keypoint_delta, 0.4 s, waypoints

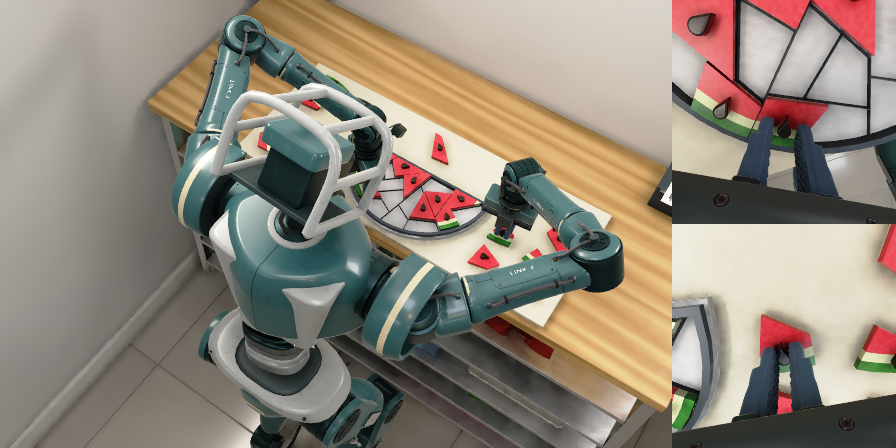R 368 1482 940, -1 100 0, 88 1 -48, 11. L 67 1470 1059, 0 100 -1, 34 -1 -94, 20. Base. Camera 1521, 0 84 54, 100 0 0

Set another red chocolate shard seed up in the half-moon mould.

R492467502504500498496500502 L494474507501500500499500499
